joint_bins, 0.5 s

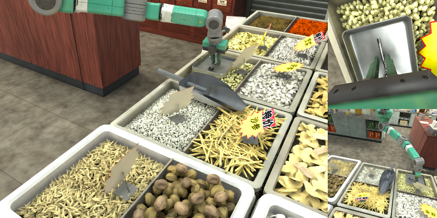R joints -55 77 80 33 -62 -77 -70, 541 482 -8, 4 24 -97, 100 0 4, 19. Torso joints 11. Base. Camera 1013 -739 596, -44 70 -57, 85 53 0

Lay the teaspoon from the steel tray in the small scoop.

127 133 135 131 121 127 126 1 128 128 128 128
